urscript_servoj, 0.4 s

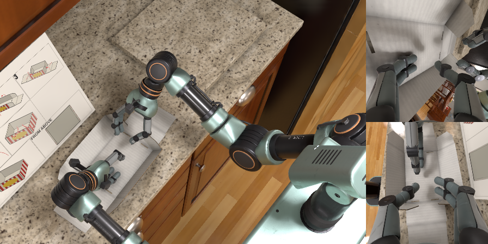R joints 35 -9 79 30 -106 12, 585 -38 1001, 3 59 -80, 100 4 6, 30, tips 0 -24 145, 12 23 147, -12 23 146. L joints 25 -4 79 43 -97 104, 558 33 951, 4 -73 -68, 4 -68 73, 35, tips 0 24 145, 12 -28 148, -12 -29 148. Torso joints 787. Base. Camera 87 456 2425, 25 -39 -89, -77 -63 6
servoj([0.6055, -0.1499, 1.3721, 0.5293, -1.8516, 0.2050]) # right
rq_move(195) # right
set_thumb([0.000, -0.024, 0.145]) # right
set_index([0.012, 0.023, 0.147]) # right
set_middle([-0.012, 0.023, 0.146]) # right
servoj([0.4412, -0.0775, 1.3851, 0.7577, -1.6934, 1.8069]) # left
rq_move(184) # left
set_thumb([0.000, 0.024, 0.145]) # left
set_index([0.012, -0.028, 0.148]) # left
set_middle([-0.012, -0.029, 0.148]) # left
set_torso([0.787])
set_base([0.000, 0.000, 0.0000])

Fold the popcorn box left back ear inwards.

servoj([0.5394, -0.1867, 1.4094, 0.4816, -1.7744, 0.0959]) # right
set_index([0.012, 0.024, 0.147]) # right
set_middle([-0.012, 0.023, 0.147]) # right
servoj([0.5212, 0.0104, 1.4134, 0.8132, -1.7968, 1.6655]) # left
rq_move(192) # left
set_index([0.012, -0.024, 0.147]) # left
set_middle([-0.012, -0.024, 0.147]) # left
set_base([0.000, 0.000, 0.0001])
